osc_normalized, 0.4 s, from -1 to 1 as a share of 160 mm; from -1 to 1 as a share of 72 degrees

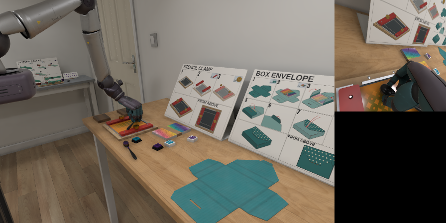R 555 82 30, 8 8 -99, 71 -70 0, 9, tips 15 29 125, 15 62 126, 7 44 71, -10 41 63, -21 39 58. Base. Camera 119 -914 419, 50 80 -32, 83 -55 -8

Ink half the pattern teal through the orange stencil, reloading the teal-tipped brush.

[0.000, 0.000, 0.000, 0.000, 0.000, 0.000, 0.64, -0.001, -0.041, 0.001, 0.000, 0.046, 0.001, 0.001, 0.000, 0.012, 0.000, 0.000, 0.006, 0.000, 0.000, 0.000, 0.000, 0.000, 0.000]
